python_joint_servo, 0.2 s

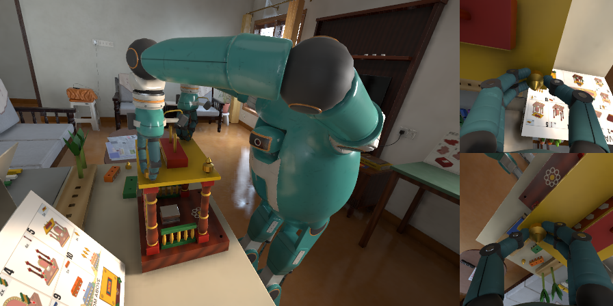R joints 105 62 -69 118 -73 92 -147, 378 -123 294, 0 0 -100, 68 74 0, 18, tips 0 -18 145, 12 16 146, -12 17 146. L joints 115 51 -89 85 -69 87 153, 515 118 294, 0 0 -100, -13 99 0, 18, tips 0 18 145, 12 -17 146, -12 -18 146. Torso joints 470. Base. Camera 541 579 539, -40 -83 -38, -92 38 12
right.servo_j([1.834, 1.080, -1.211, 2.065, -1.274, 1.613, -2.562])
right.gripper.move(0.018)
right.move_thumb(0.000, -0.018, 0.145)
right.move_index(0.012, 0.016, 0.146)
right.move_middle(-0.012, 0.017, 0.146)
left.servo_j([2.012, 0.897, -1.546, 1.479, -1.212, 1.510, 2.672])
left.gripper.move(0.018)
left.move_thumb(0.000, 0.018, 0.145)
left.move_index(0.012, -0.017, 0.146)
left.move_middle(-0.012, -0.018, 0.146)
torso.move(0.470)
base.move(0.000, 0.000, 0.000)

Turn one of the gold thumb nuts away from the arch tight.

right.servo_j([1.860, 1.086, -1.251, 2.066, -1.264, 1.587, -2.333])
right.gripper.move(0.003)
right.move_thumb(0.000, 0.003, 0.135)
right.move_index(0.012, -0.001, 0.139)
right.move_middle(-0.012, -0.001, 0.140)
left.servo_j([1.993, 0.894, -1.520, 1.477, -1.227, 1.525, 2.441])
left.gripper.move(0.003)
left.move_thumb(0.000, -0.004, 0.134)
left.move_index(0.012, 0.001, 0.139)
left.move_middle(-0.012, 0.000, 0.139)
